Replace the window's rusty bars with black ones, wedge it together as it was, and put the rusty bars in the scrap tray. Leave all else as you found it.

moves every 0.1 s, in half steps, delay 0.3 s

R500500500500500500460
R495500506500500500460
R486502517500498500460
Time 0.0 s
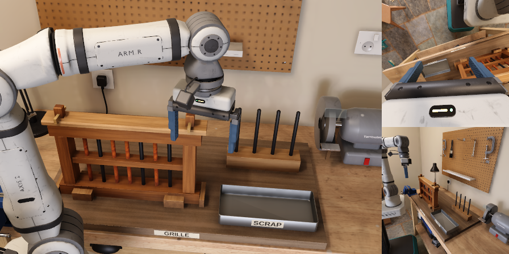C536 R505635425500600500405500533110e415588406

R471506535500498500460
R454512556500496500460
R441514571500494500460
R434516580500494500460
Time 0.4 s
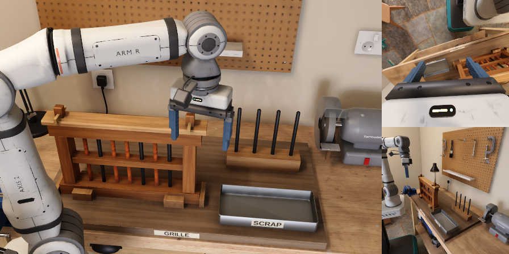C536 R502636429500600500405500532088e414589405

R430516582502496501460
R427516580502494501463
R424516577502494501500
R421516577502494501500
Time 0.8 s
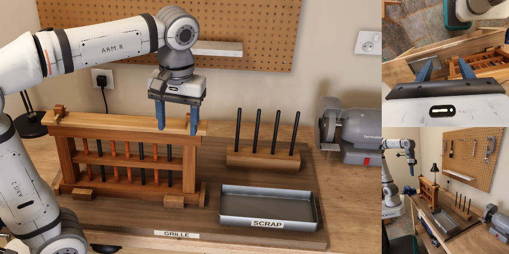C536 R488639446500600499404500528052e410590398

R416518573502494501500
R414516569503494500500
R413516565502494501500
R411516561502494501500
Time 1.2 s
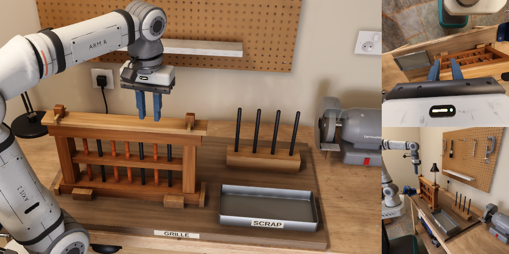C536 R474642460500600499403500524024e412590393

R408516559502494501500
R403516555502494501500
R401516551500494503500
R401516548500494503500
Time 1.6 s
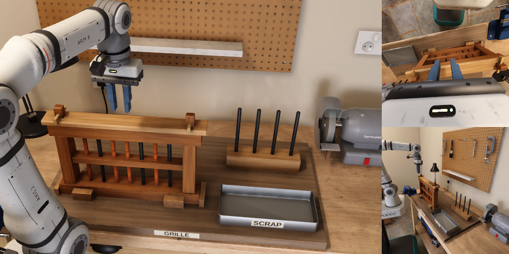C536 R452646475501600499402501519024e420590389

R401514545502494501500
R398514543502494501500
R400520542502494501500
R403530542500494503500
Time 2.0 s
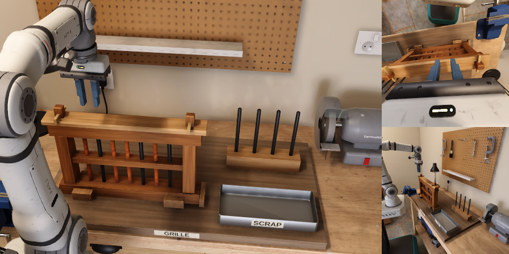C536 R431650486501600499401501515024e426589394

R421546536500494503500
R446564525
R469562513
R488546505
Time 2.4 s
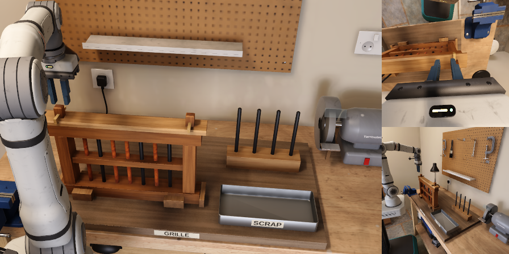C536 R413655494501600499401501511024e428588402

R499526502
R500510500
hold
hold
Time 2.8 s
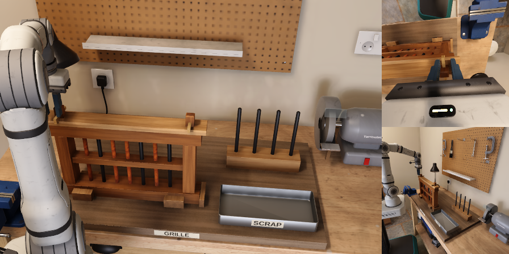C536 R408666496500600499400500510024e427588408

R502500501
R504506501
R506514499
R506518499
R506516499
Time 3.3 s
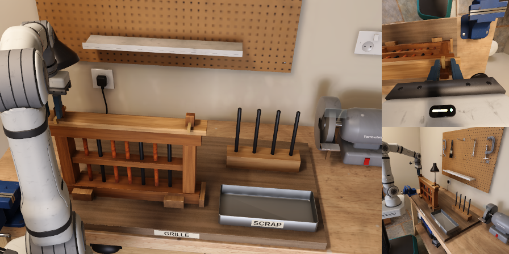C536 R408667496500600500400500510024e427588408

R506510499
hold
hold
R499500502500500500476
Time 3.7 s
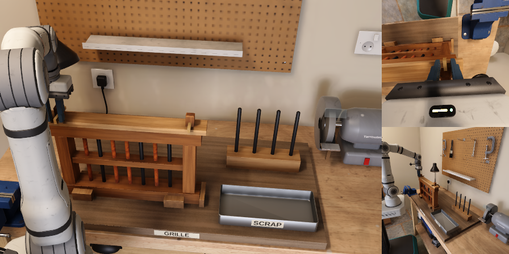C536 R409670496500600500400500510024e427588409

hold
hold
hold
hold
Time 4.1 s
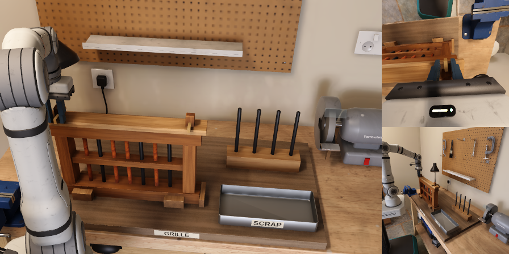C536 R409671496500600499400500510022e427588409

hold
R500498497
R499498489
R499500479
R496500461
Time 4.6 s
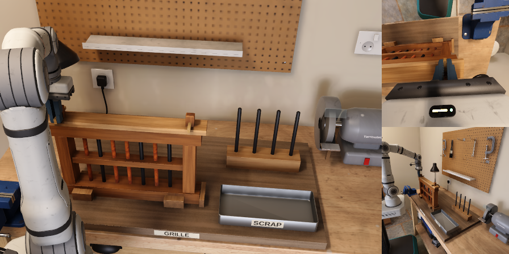C536 R409671496500600499400500510007e427588409

R495500444
R496496432
R502492434
R522480458
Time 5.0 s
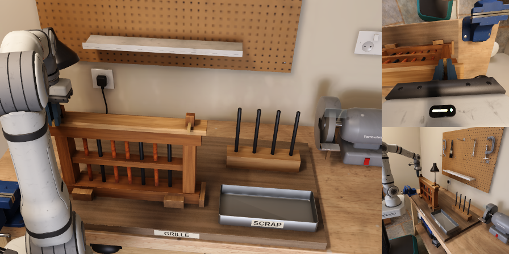C536 R409671492500600500400500510007e428588405

R544468484
R568458502
R589452508
R601464513
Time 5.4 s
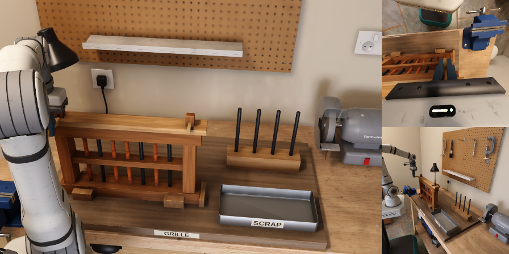C536 R410669479500600500400500510007e431589392

R606482520
R609494525
R612498525
R610498523
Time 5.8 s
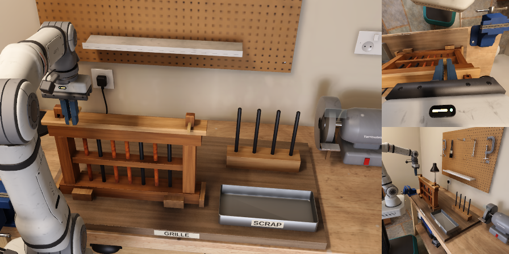C536 R427660480499600500401499510007e427590389

R610500523
R609500525
R611500526
R610500523
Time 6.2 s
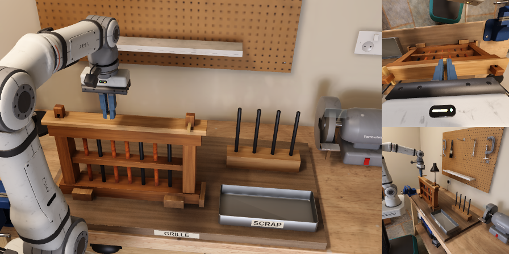C536 R451659484499600500401499510007e423588397

R610502523
R610502523
R609500525
R609500525
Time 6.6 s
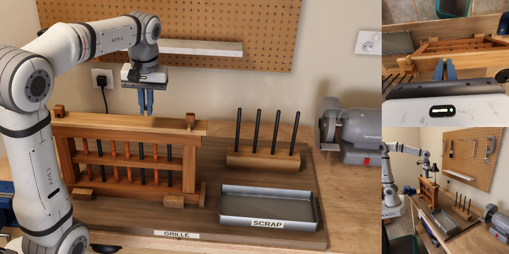C536 R477658490499600500400499510007e430588414

R609500525
R609502525
R609502525
R607504524
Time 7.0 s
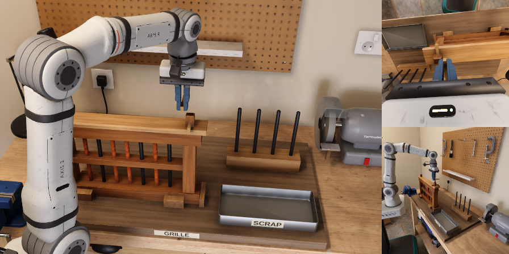C536 R500658495499600500400499510007e442590427

R606508522
R602524521
R594544521
R577568517
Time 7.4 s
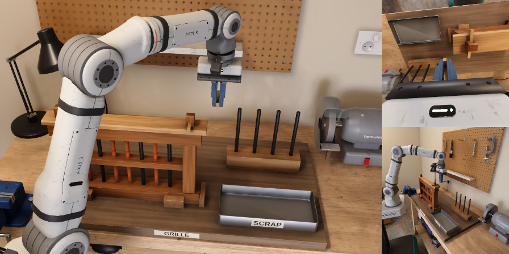C536 R524658500499600500400499510007e459597438

R555588512
R531600507
R515606504
R504608501
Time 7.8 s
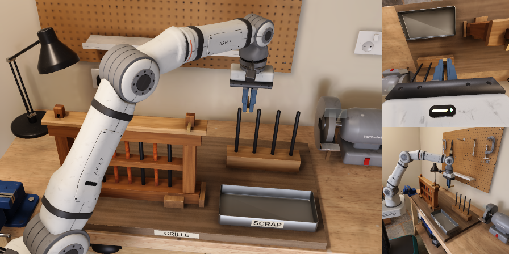C536 R543670503499600500400499510007e472606446

R500608500
R500608500
R500608500
R500608500
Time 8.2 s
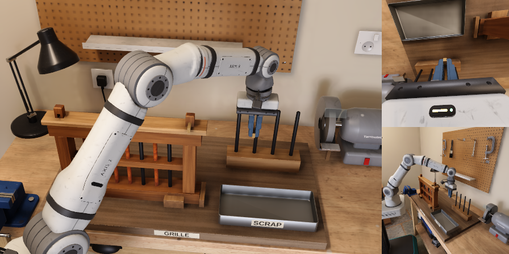C536 R546690504499600500400499510007e475610449

R498606499
R500602500
R500594500
R500574500
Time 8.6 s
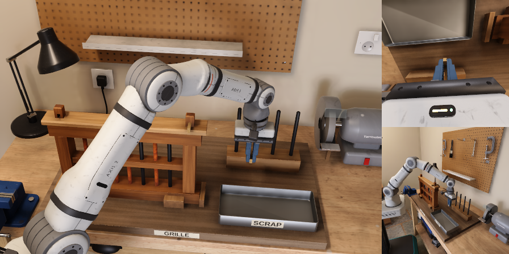C536 R546717504499600500400499510007e482617454

R500550500
R498530499
R498518499
R500508500
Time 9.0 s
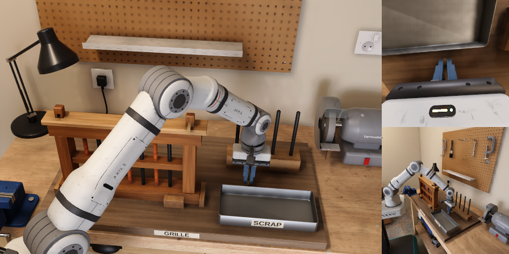C536 R546735504499600500400499510007e487624458

hold
R500502500
hold
R500502500500500500515
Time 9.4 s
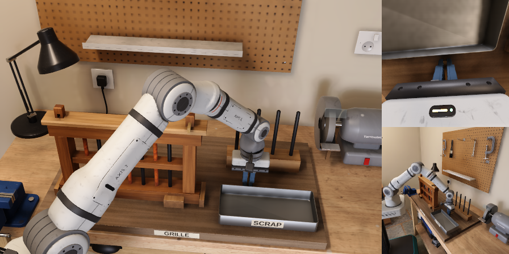C536 R546739504499600500400499510007e487625458

hold
hold
hold
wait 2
R500496500
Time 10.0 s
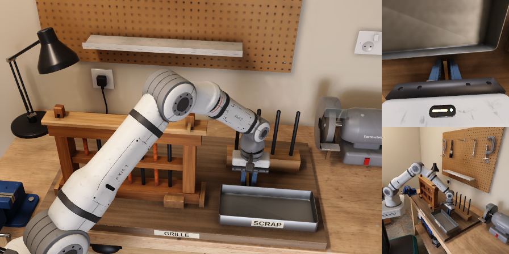C536 R546739504499600500400499510022e488625459

R500486500
R498470499
R500442497500500500503
R500418497
R501402496
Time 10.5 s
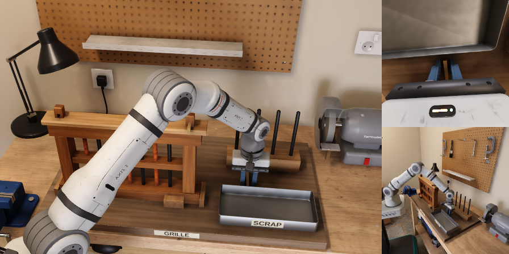C536 R546737504499600500400499510022e487624458

R501394496
R501390496
R501392496
R501392496
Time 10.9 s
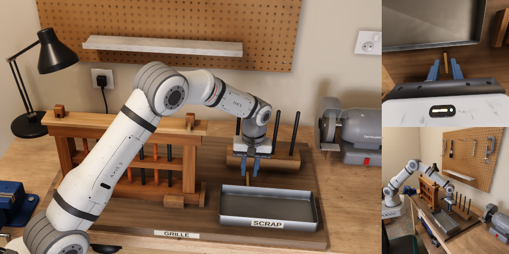C536 R546719504500600500400500510025e481615453

R501392496
R499392494
R495392493
R486394491
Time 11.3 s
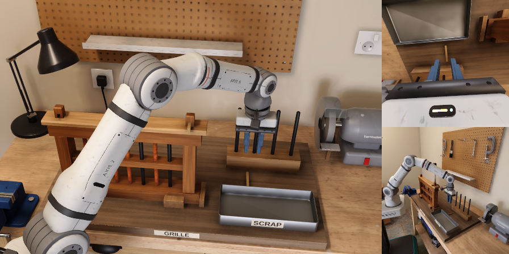C536 R546695503500600500400500510025e476609448

R476398488
R457404483
R440416479
R421438474
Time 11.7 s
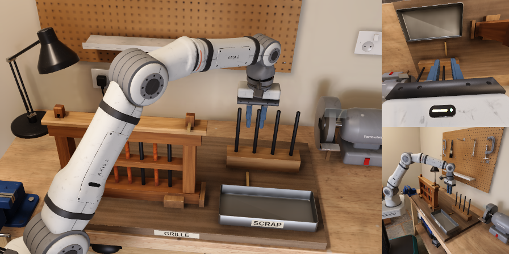C536 R545675501500600500400500510025e472606445

R409458469
R402476468
R399490469
R399502469
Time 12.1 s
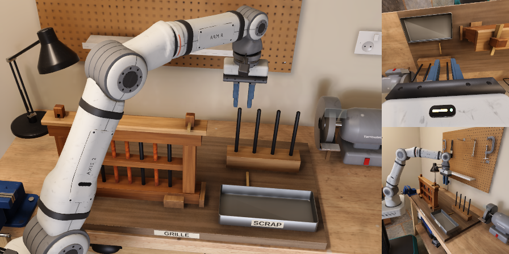C536 R529656496500600500400500510025e457596435

R406514469
R428538477
R455556486
R481554495
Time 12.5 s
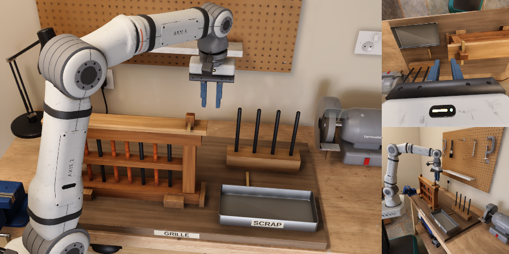C536 R508655490500600500400500510025e441590423

R493536499
R500518500
R500506500
hold
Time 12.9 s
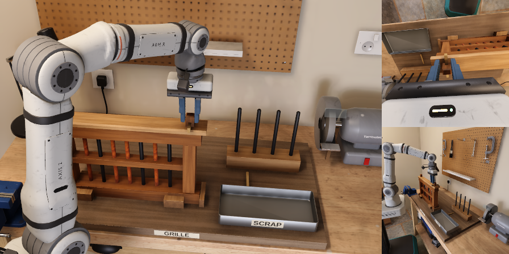C536 R499665487500600500400500510025e437589421

R500498500
hold
hold
R500508500
R500516500
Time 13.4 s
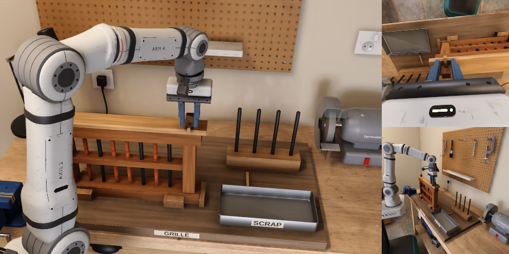C536 R499667487499600500400499510025e438589421

R500518500
R501516498
R500510497
R500504500
hold
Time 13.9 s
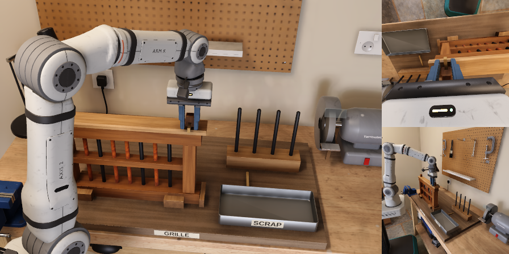C536 R499669487499600500400499510025e438589421

R500500500500502500475
hold
R500498500500500500500
hold
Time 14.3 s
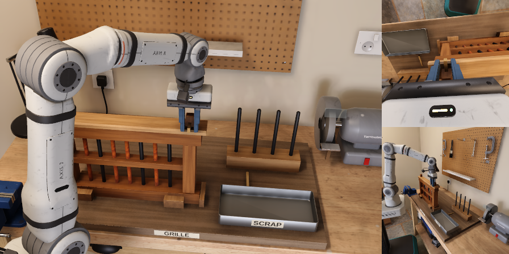C536 R499671487499600500401499510025e438589421

R500500500
hold
R500500497
R500500490
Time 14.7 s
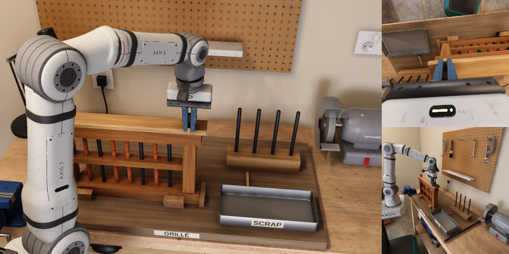C536 R499670487499600500401499510007e438589421

R499500479
R497500456
R497500438
R498498431
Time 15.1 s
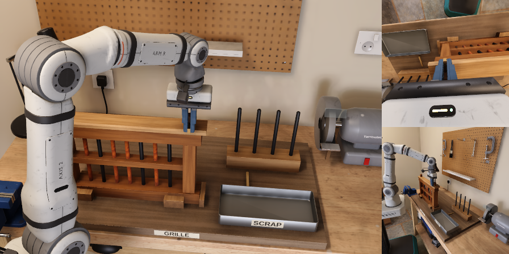C536 R499670485499600500401499510007e437589420

R507498435
R533494460
R560490487
R585494513
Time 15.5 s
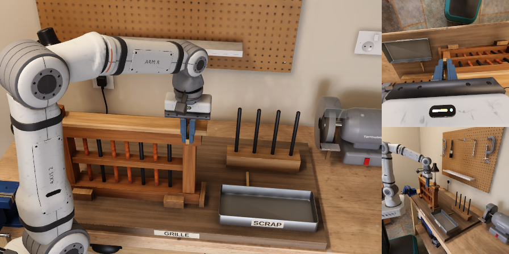C536 R498670473499600500401499510007e432588414

R598502529
R599516543
R595528555
R590532561
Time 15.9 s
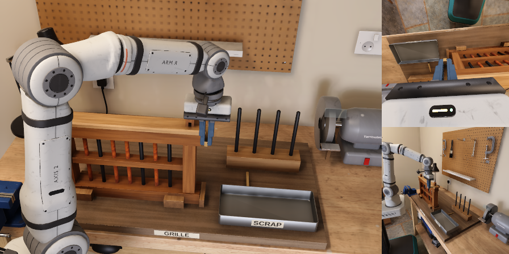C536 R515669472499600500401499510007e442589420

R588532563
R587534564
R586538563
R583546560
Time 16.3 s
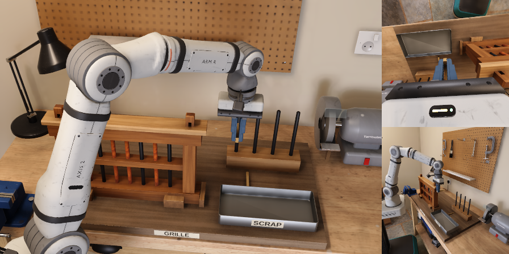C536 R535675484499600499401499510007e461597433

R576556555
R564574548
R551590539
R534602525
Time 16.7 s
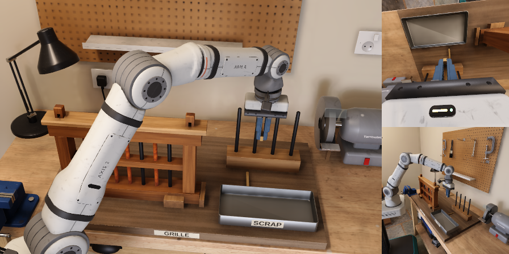C536 R553685496499600499401499510007e479610445

R517608514
R506610505
R500610503
R499608502
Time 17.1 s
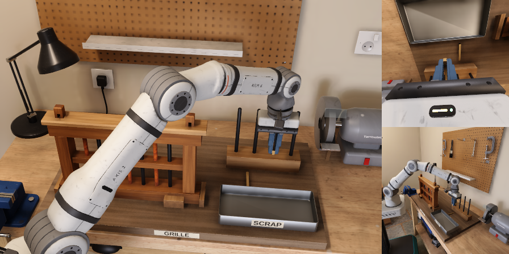C536 R562707502499600500401499510007e489622452

R500600500
R498576499
R500552500
R500532500
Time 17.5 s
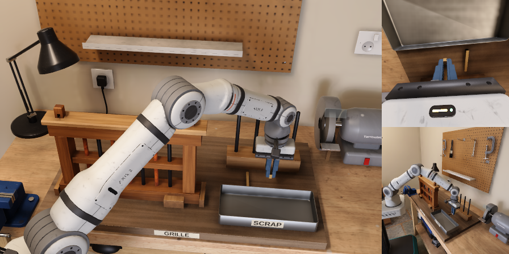C536 R562730502499600500401499510007e494630456

R498522499
hold
R500502500
hold
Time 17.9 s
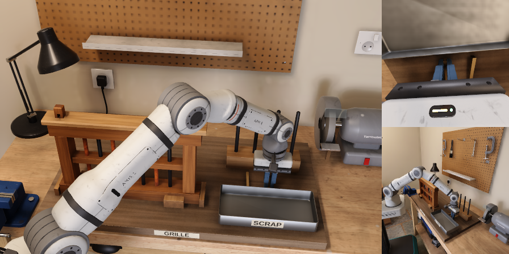C536 R562739502499600500401499510007e496633458

hold
R500502500500500500515
hold
hold
hold
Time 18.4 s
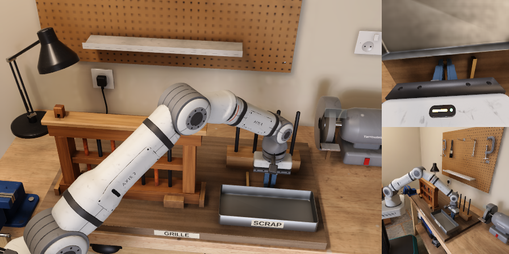C536 R562739502499600500401499511008e496634458

R500490500
R500478500
R500454500500504500540
R500426500500512500540
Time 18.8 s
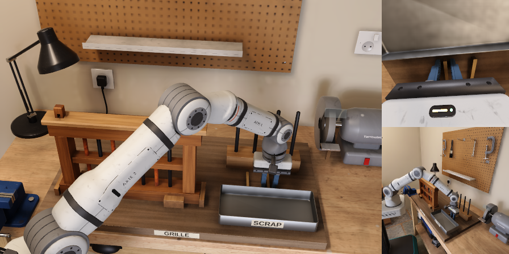C536 R562738502499600500401499511022e496633458

R501402498500518500540
R500390497500524500540
R501388498500526500540
R501388498500526500536
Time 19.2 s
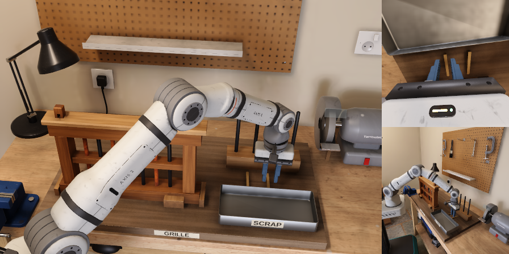C536 R562724502499600500402500518033e492627455

R501388498500528500500
R501388498500528500500
R500388500500526500500
R498388499499526502500
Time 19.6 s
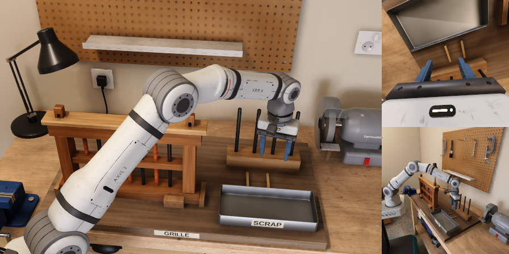C536 R562702502500600500406500535065e488621452

R491390498499528502500
R481394498500530500500
R463404498500532500500
R443422497500532500500
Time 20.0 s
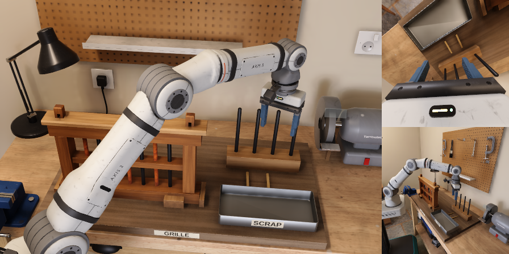C536 R562675502499600500417500556078e485617450

R424446497500532500500
R407464496500534500500
R394480496500532500500
R387494495500530500500
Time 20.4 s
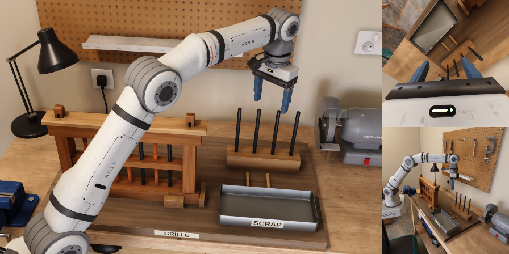C536 R552659501500600500431500572078e480612448

R387502495499528502500
R389504497500526503500
R389504497502526501500
R387502495500526500500
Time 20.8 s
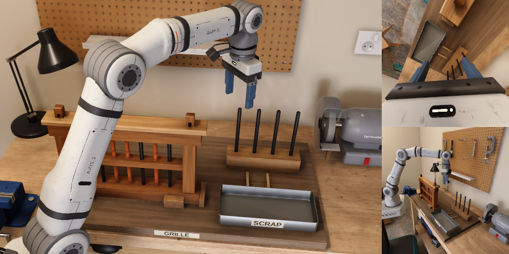C536 R529656501500600499450501587078e462599441

R387502495500528500500
R389504497500528503500
R389504497500526503500
R387502495499526502500
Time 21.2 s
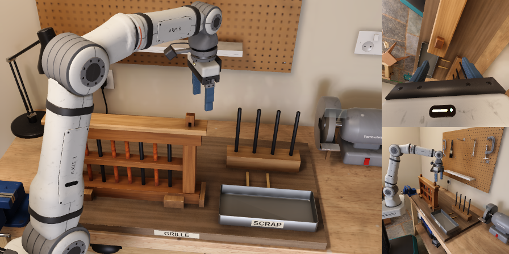C536 R502657500501600500471501596078e443591429

R390502495500528500500
R396504497502526501500
R414504497502526501500
R439504499499524502500
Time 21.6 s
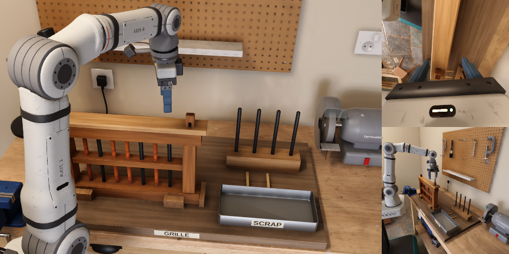C536 R480658499500600499489501599078e435589422

R453512500499518502500
R453522500500510503500
R457536498502504501500
R466556498
